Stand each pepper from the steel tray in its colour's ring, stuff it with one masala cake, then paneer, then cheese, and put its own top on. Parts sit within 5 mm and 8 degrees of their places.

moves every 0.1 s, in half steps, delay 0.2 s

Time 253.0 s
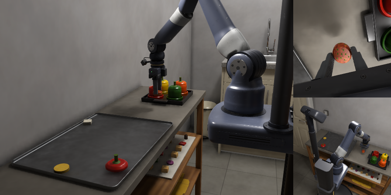C517 R512594590500600500538500592040e554475546

R497486600
R498492602
R497502596
R497512586
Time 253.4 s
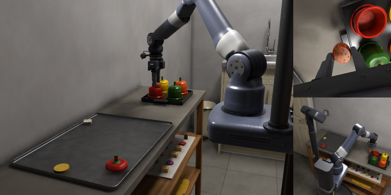C517 R512589612500600500538500592040e554482556

R498520559
R499522532
R501514512
hold
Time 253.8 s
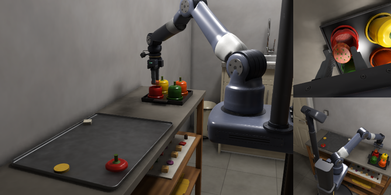C517 R511592630500600500538500592040e552493567

hold
hold
hold
hold
R502496496
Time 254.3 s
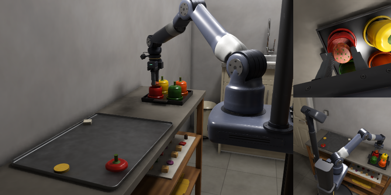C517 R511594632500600500538500592040e551495568

hold
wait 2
R502508499
R502518499
R500520500
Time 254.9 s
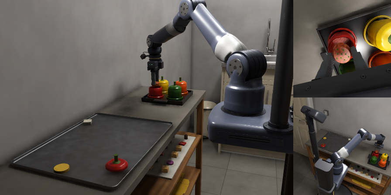C517 R511594632500600500538500592040e551495568

R500516500500500500514
R502510499
hold
hold
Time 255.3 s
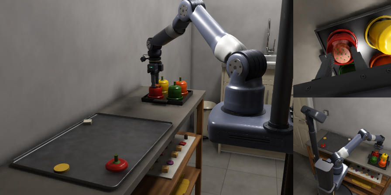C517 R511598632500600500538500592044e551497569

hold
hold
R501480497
R494462492501500502494
R473462467501498502500
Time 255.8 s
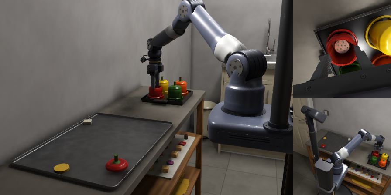C517 R511598632500600500538500592054e551497569

R452472438500494500500
R435484421500492500500
R430494417500490500500
R429502415500488500500
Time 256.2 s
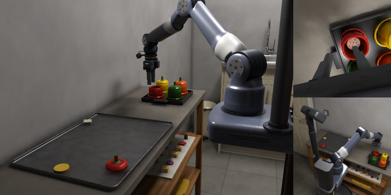C517 R503591623500600500536500593048e549492564

R429504415500486500500
R430506417500486500500
R433508417498486501500
R432510416498486501500
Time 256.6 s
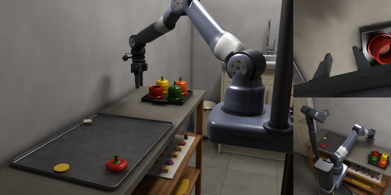C517 R487592605500600501527499596048e542490555

R433510417500486500500
R430512417500486500500
R431514418498486501500
R431516418498486501500
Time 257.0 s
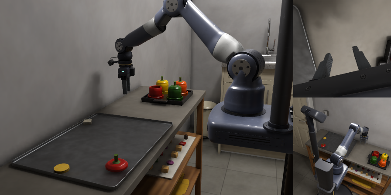C517 R472594587500600501516499599048e533491546

R431516418500486500500
R431518418500486500500
R430518417499486503500
R434520419499488503500
